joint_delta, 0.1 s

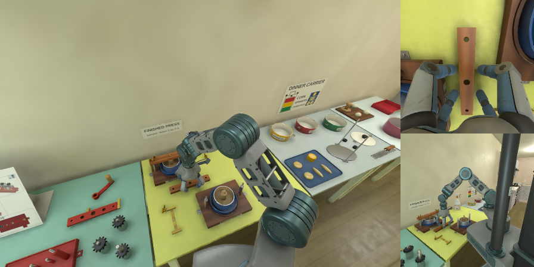R joints 26 -75 43 100 0 38 -109, 476 237 756, 0 0 -100, -93 37 0, 68, tips 0 -44 158, 43 0 157, 0 43 158, -43 0 157. Torso joints 542. Base. Camera 23 166 1521, 74 3 -68, 4 -100 0

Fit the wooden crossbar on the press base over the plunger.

R498502510497500492500499t500500500i500500501m500500500r500500500 B500500500
